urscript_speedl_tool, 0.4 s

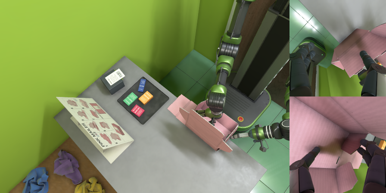R 183 1257 431, -52 85 -3, -84 -50 21, 99, tips 0 -55 146, 12 63 146, -12 59 147. L 388 1188 300, -32 94 7, -95 -32 0, 116, tips 0 67 146, 12 -66 146, -12 -66 147. Base. Camera 1304, -10 90 43, 99 12 0

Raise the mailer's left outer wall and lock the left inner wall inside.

speedl(in_tool([0.000, 0.000, 0.000, 0.00, 0.00, 0.00]), a=5) # right
rq_move(55) # right
set_thumb([0.000, -0.004, -0.001]) # right
set_index([0.000, -0.001, -0.002]) # right
set_middle([0.000, 0.000, 0.000]) # right
speedl(in_tool([-0.021, 0.006, 0.009, -0.08, -0.04, -0.16]), a=5) # left
rq_move(12) # left
set_thumb([0.000, 0.007, -0.002]) # left
set_index([0.000, -0.005, 0.000]) # left
set_middle([0.000, -0.004, 0.000]) # left
set_base([0.000, 0.000, -0.002])
